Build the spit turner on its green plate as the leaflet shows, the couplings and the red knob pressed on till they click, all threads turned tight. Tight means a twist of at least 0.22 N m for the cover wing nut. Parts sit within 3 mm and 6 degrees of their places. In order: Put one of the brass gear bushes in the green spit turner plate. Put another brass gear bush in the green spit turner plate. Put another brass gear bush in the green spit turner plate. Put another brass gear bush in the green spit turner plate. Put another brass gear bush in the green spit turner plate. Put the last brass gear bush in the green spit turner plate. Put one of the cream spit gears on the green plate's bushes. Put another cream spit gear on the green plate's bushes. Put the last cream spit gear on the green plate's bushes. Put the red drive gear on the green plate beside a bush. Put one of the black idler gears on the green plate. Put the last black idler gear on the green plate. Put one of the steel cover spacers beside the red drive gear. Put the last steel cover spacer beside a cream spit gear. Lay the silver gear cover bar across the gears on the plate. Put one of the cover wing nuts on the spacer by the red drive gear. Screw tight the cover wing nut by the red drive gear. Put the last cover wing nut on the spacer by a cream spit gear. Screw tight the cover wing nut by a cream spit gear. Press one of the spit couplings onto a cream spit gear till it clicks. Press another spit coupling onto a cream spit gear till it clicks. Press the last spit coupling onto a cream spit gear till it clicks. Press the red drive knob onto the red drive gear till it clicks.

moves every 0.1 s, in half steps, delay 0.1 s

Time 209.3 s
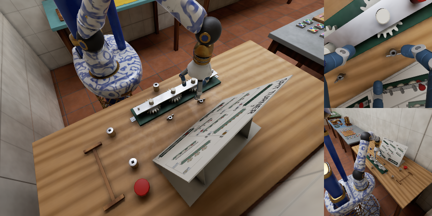C555 R533627358498600503591503458079t500452647i541524646m459524647e468527385

R514504496499424497500
R514504496499424497500
R514506496501424498500e507510488
R515508497501424498500
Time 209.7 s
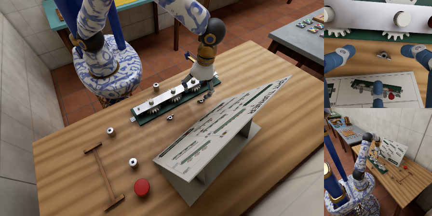C555 R536628357498600502599501515079t500452647i541524646m459524647e469530381

R514508496499424497500
R512510495500424496500
R511512497499424497500
R510514499499424497500
